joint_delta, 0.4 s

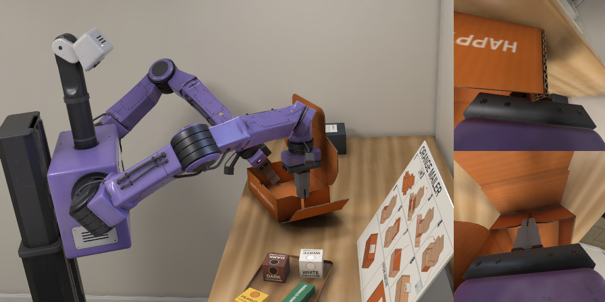R joints 124 20 52 68 -21 -98 -33, 594 -149 68, 0 0 -100, -99 -13 0, 3. L joints 128 18 53 102 -72 -72 108, 566 70 24, 53 11 -84, -13 99 5, 15. Torso joints 568. Base. Camera 204 -1480 742, 14 92 -36, 98 -18 -10

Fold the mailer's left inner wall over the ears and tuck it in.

R481493497484505495493505 L500472468524389513597496 T497 B500500500
